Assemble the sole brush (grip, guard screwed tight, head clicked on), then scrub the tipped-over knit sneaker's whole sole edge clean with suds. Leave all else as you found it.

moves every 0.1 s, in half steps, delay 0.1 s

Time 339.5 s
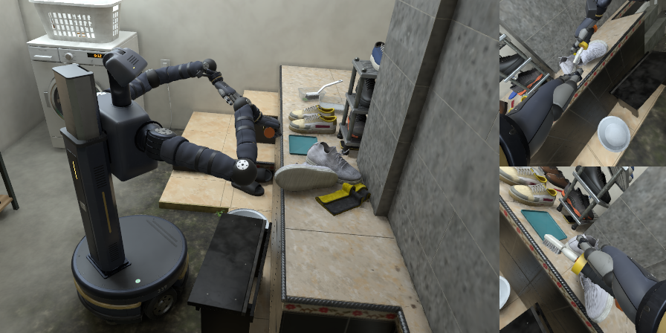C532 R533684599520598504592479535000t565596578i521542588m505538583r489538576l471541567e504671513 L481677657505598481415514550028t555396575i526360601m504346602r482355598l460377585e386658697

B494500491
B495500493
B496500495
Li500501500
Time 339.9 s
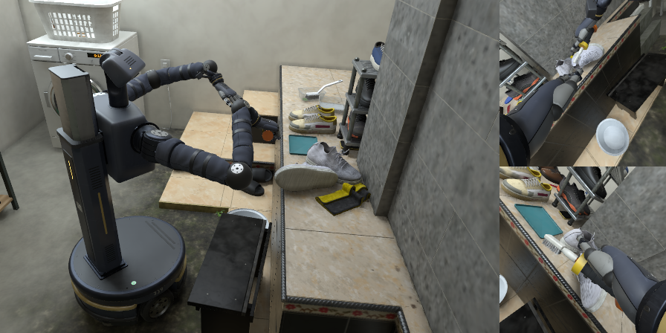C532 R532684593521598504593479532000t565596578i521542588m505538583r489538576l471541567e500671507 L482677652504598481416514553028t555396575i527359600m504346602r482355598l460377585e388658695

Li500497496 B499500499
B498500498
B497500495
B495500492
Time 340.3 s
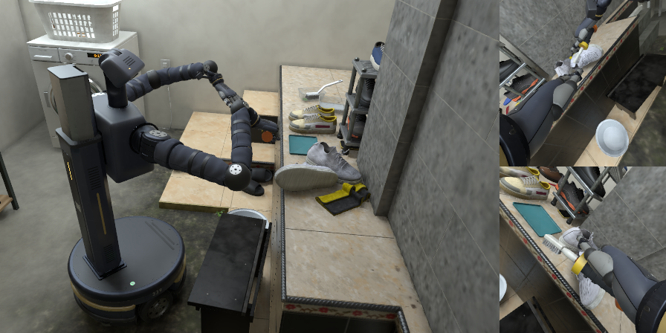C532 R531684591521598503593479531000t565596578i521542588m505538583r489538576l471541567e499671506 L482678651504598481417514553028t555396575i526360601m504346602r482355598l460377585e388658694

Li500501500 B493500489
Li500497496 B491500488
B491500486
B490500485
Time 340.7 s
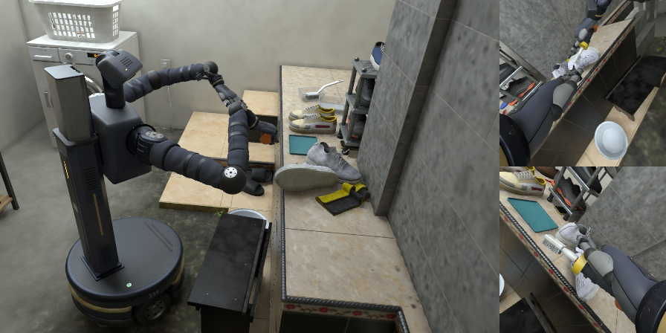C532 R530684584521598503594479528000t565596578i521542588m505538583r489538576l471541567e495671500 L482677645503598481418514556028t555396575i526361602m504346602r482355598l460377585e390658692

B490500485
Li500501500 B491500486
Li501498497 B491500487
Li501497496 B492500489
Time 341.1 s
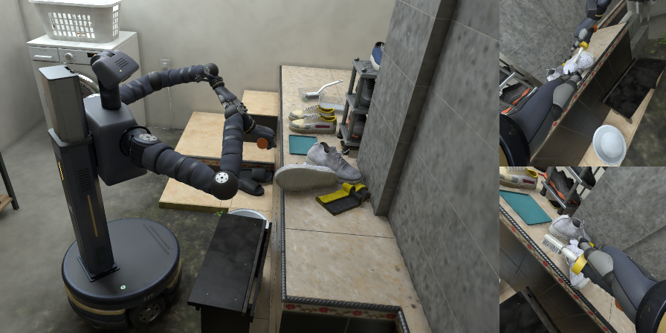C532 R527684574521598502595479524000t565596578i521542588m505538583r489538576l471541567e489671492 L482677638503598481421514559028t555396575i526360601m504346602r482355598l460377585e392658688

B494500491
B496500494
B497500497
Li500497496
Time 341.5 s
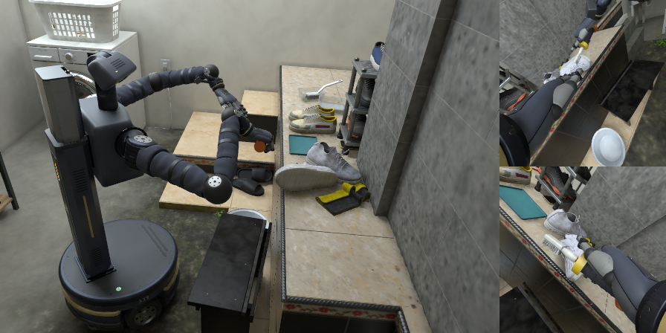C532 R525684568521598501595479522000t565596578i521542588m505538583r489538576l471541567e484671487 L482677633502598481422514562028t555396575i527360601m504346602r482355598l460377585e393658686

B500500499
B501500497
B500500494
B500500492
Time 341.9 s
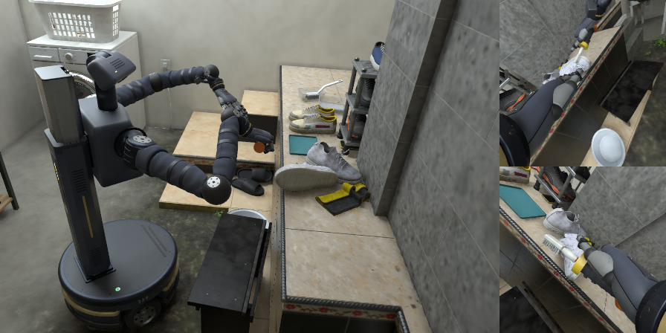C532 R525684567521598501596479521000t565596578i521542588m505538583r489538576l471541567e484671486 L482677632502598481423514562028t555396575i526360601m504346602r482355598l460377585e394658685

B500500491
B500500489
B500500488
B500500486
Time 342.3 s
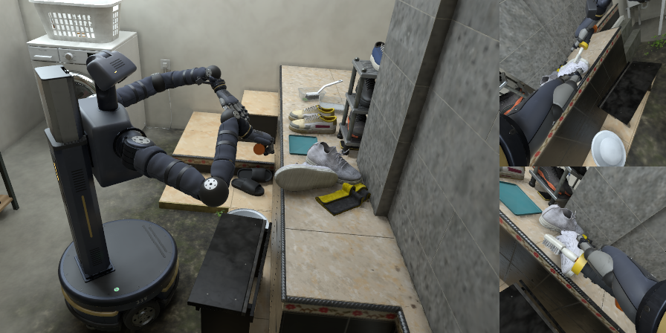C532 R525684563521598501596479518000t565596578i521542588m505538583r489538576l471541567e481671483 L484677629501598481425514564028t555396575i526360601m504346602r482355598l460377585e397658685

B500500485
B500500484
B500500484
B500500483
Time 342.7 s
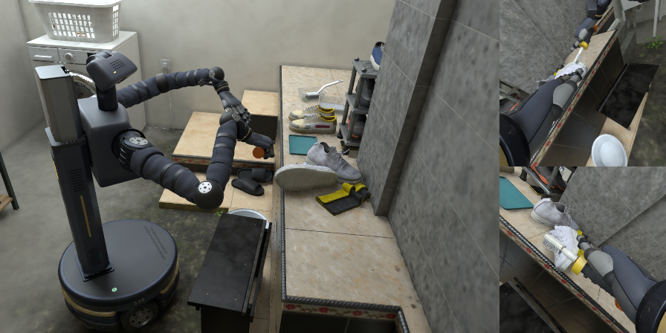C532 R525684556521598500597479514000t565596578i521542588m505538583r489538576l471541567e478671478 L487677623501598481427514567028t555396575i526359601m504346602r482355598l460377585e402658683

B500500483
B500500483
B500500483
Li500501500 B500500483
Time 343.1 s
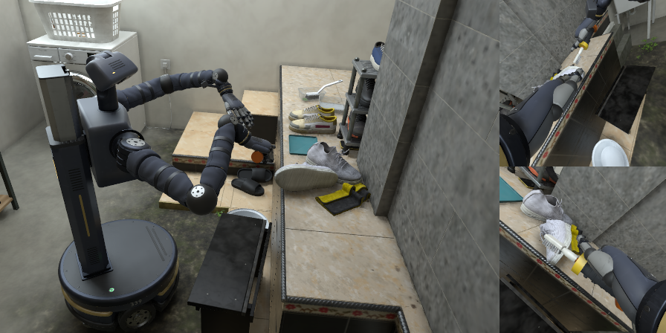C532 R524684547521598499597479509000t565596578i521542588m505538583r489538576l471541567e473671472 L490677617500598481431514571028t555396575i526359601m504346602r482355598l460377585e409658681

Li500497496 B500500484
B500500485
B500500487
B500500488
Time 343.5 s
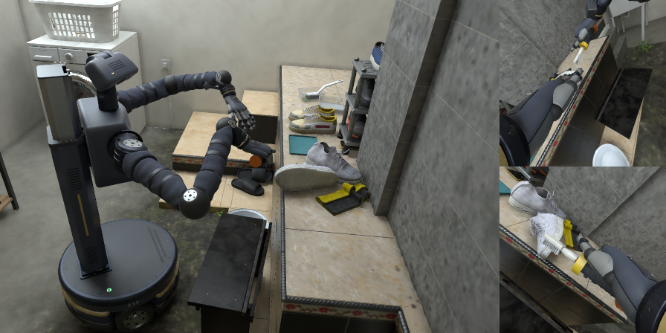C532 R523684540521598498598479504000t565596578i521542588m505538583r489538576l471541567e469671467 L492677611499598481435514574028t555396575i526360601m504346602r482355598l460377585e414658679

B500500489
B500500490
Li500501500 B500500492
Li501497496 B500500494
